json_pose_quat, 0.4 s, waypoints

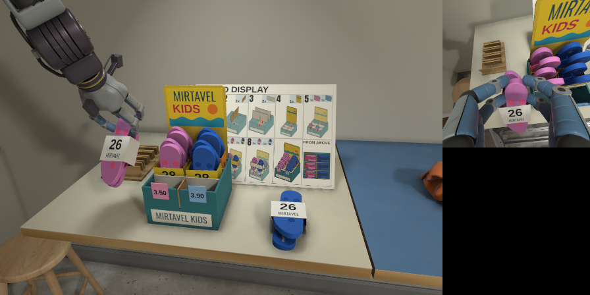R 677 226 244, 26 55 -79, 84 -54 -10, 21, tips 19 -19 145, 18 18 144, -18 24 146, -18 -25 145. Base. Camera 729 -498 475, 22 89 -41, 97 -25 -4
{"arm": {"position": [0.677, 0.226, 0.244], "rotation": [0.195, -0.837, -0.440, -0.260], "gripper": 0.021, "thumb": [0.019, -0.019, 0.145], "index": [0.018, 0.018, 0.144], "middle": [-0.018, 0.024, 0.146], "ring": [-0.018, -0.025, 0.145]}, "base": [0.000, 0.000, 0.000]}

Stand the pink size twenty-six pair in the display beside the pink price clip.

{"arm": {"position": [0.721, 0.172, 0.278], "rotation": [0.312, -0.746, -0.399, -0.432], "gripper": 0.006, "thumb": [0.019, -0.015, 0.144], "index": [0.018, 0.012, 0.142], "middle": [-0.017, 0.009, 0.141], "ring": [-0.017, -0.011, 0.141]}}
